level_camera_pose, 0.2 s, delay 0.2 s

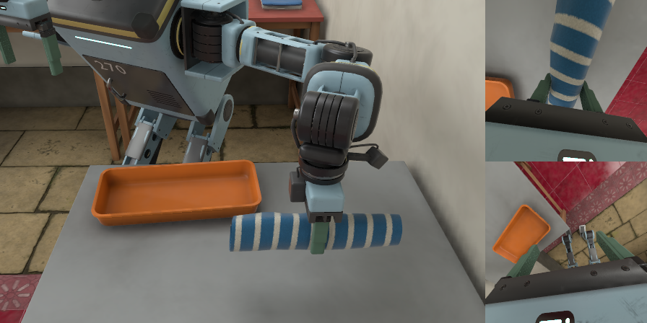R -395 326 765, 0 100 0, -90 0 43, 110. L 116 501 495, 1 100 -1, 1 -1 -100, 51. Base. Camera 616, 0 59 81, 100 0 0
R401581441500600500410500543110 L529625374501600499501499400051 B500500500

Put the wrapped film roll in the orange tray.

L510626389501600500504500400045
